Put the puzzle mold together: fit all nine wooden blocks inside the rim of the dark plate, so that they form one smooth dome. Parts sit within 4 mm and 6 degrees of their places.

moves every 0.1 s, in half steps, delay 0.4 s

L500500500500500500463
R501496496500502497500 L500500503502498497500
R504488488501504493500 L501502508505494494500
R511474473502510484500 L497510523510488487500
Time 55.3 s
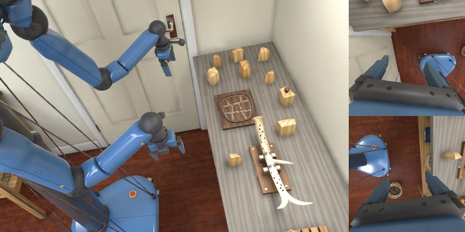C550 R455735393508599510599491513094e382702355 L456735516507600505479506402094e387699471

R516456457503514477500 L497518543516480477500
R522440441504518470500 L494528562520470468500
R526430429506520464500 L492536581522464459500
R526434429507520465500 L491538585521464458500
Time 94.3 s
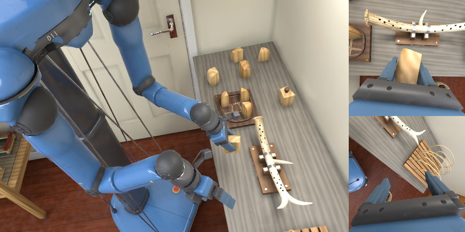C550 R498714335550586490573451452094e400704356 L516746405544590500495503400051e433704460

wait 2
B499502501
B499509506
B499520512
B499530517
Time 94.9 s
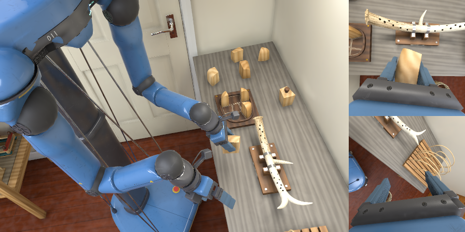C550 R498714335550586490573451452094e400704356 L516746405544590500495503400051e433704460

B499538522
B498545526
B497550529
B497552530
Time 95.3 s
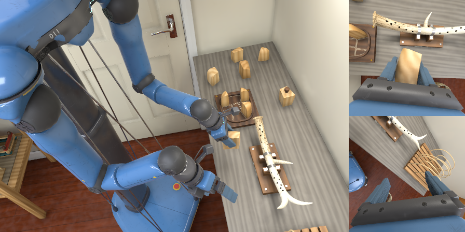C550 R502715344551586492575451454094e404704363 L518745415544590502498504400051e434704469

B497552531
B497551531
B498548529
B498542525
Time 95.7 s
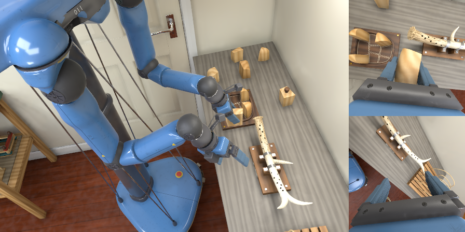C550 R514715372551586495578451461094e413704378 L524746443543590505506503400051e436704486

B499535521
B499526516
B499517510
hold
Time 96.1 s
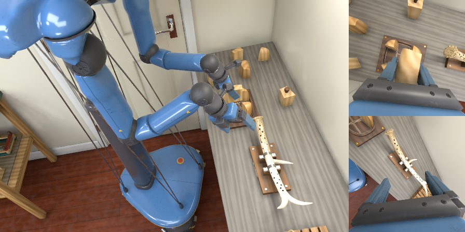C550 R524714404551586500581451468094e424704401 L528746476543590509515503401051e437704510

hold
hold
hold
hold
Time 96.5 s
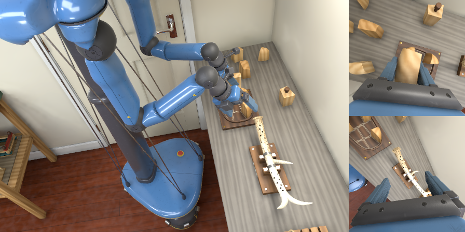C550 R528714420551586502582451472094e429704415 L529746491542590510519502402051e436704524

hold
hold
hold
hold
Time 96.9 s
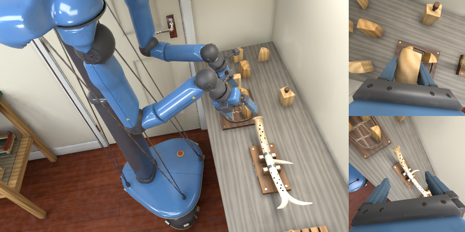C550 R528715417551586502582451471094e429704414 L529746489543590511519503402051e436704524

hold
L502512501
L503526505
L503530505
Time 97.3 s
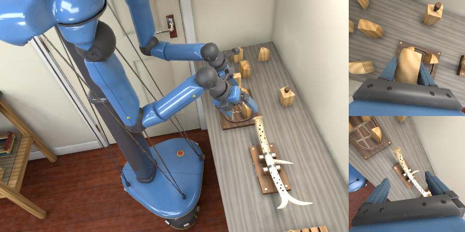C550 R528714419551586502582451471094e429704414 L529746491543590511519503402051e436704524

L500526503
L500522500
L498524499
L498532499
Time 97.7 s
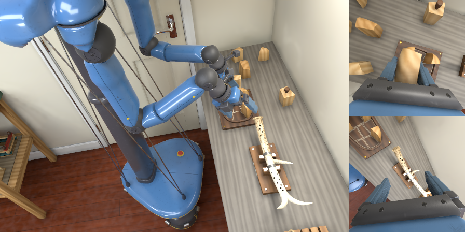C550 R528714418551586502582451471094e429704414 L530750491542590511519503402051e436704524

L498542499
L500548500
L500550500
L499542502
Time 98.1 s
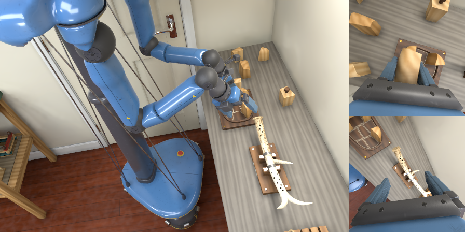C550 R528714418551586502582451471094e429704414 L530757491543590511519503402051e435704524

L500530500
L500520500500498500500
L498512499
L498506499
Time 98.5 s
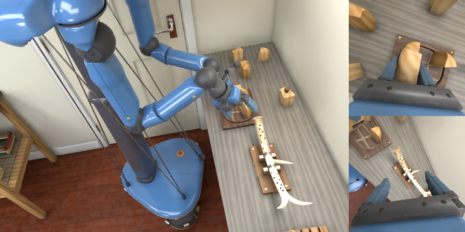C550 R528714418551586502582451471094e429704414 L530767491542590511519503402051e436704524

hold
hold
L500500500500500500518
hold
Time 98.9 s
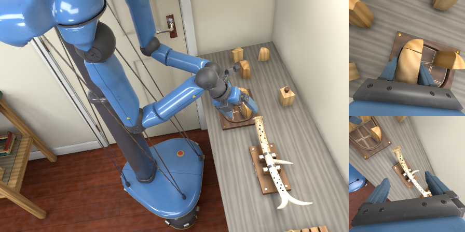C550 R528714418551586502582451471094e429704414 L530771491542590511520503402051e437704524

hold
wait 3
R496496499 L497494500
R487488500 L491484498
R473476499500500503500 L482466496
